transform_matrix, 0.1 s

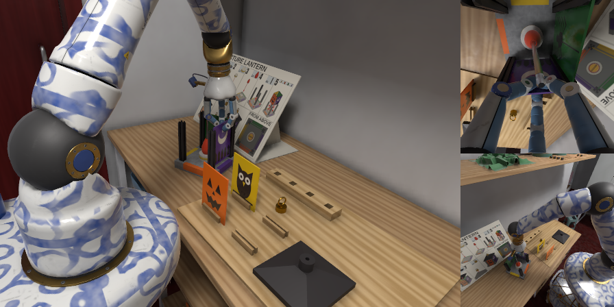R 488 275 143, 9 0 -100, 99 -10 9, 0, tips 0 -7 146, 6 2 146, -9 5 147. Base. Camera 36 -435 496, 50 73 -46, 84 -54 5
matrix: 0.096 0.991 0.093 0.488 0.995 -0.096 -0.002 0.275 0.007 0.093 -0.996 0.143; gripper: 0.000; thumb: 0.000 -0.007 0.146; index: 0.006 0.002 0.146; middle: -0.009 0.005 0.147
base: 0.000 0.000 0.000

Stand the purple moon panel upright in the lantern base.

matrix: 0.096 0.991 0.095 0.488 0.995 -0.096 0.000 0.275 0.009 0.095 -0.995 0.137; gripper: 0.012; thumb: 0.000 0.008 0.137; index: -0.015 -0.008 0.131; middle: 0.013 -0.007 0.131
